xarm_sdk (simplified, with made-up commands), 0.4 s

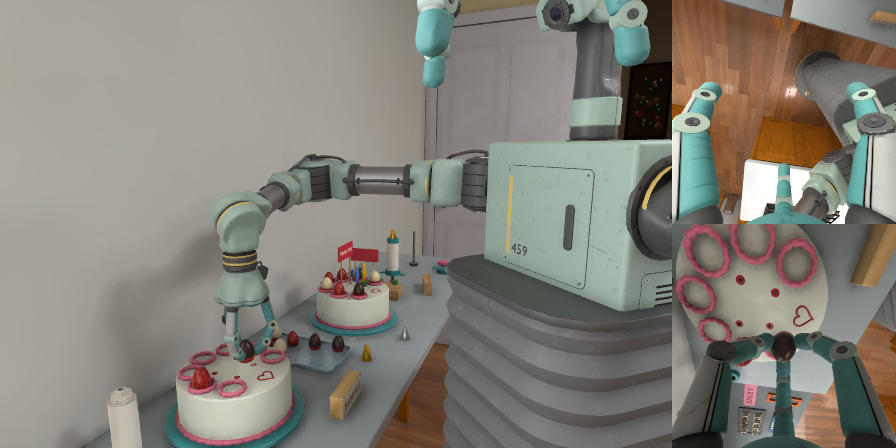R 520 -248 161, -1 0 -100, -48 88 0, 26, tips 0 -22 147, 18 11 146, -18 9 146. L 381 245 582, 0 0 -100, 0 -100 0, 142, tips 0 82 147, 71 -41 147, -71 -41 147. Base. Camera 580 512 522, -29 -94 -18, -95 30 -2
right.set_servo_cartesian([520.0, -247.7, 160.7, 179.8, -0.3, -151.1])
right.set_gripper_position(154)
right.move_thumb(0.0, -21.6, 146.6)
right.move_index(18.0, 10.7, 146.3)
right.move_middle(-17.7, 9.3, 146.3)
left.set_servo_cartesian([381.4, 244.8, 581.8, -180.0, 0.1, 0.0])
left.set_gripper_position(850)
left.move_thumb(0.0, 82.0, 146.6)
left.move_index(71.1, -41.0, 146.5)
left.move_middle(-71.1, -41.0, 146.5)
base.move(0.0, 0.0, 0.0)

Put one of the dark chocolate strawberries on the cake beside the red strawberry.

right.set_servo_cartesian([549.4, -219.6, 132.0, 179.6, 0.1, -152.1])
right.set_gripper_position(66)
right.move_thumb(0.0, -17.6, 145.1)
right.move_index(13.1, 7.4, 144.3)
right.move_middle(-12.5, 6.0, 143.8)
left.set_servo_cartesian([381.6, 246.0, 581.5, -180.0, 0.1, 0.0])
base.move(0.1, 0.1, 0.0)
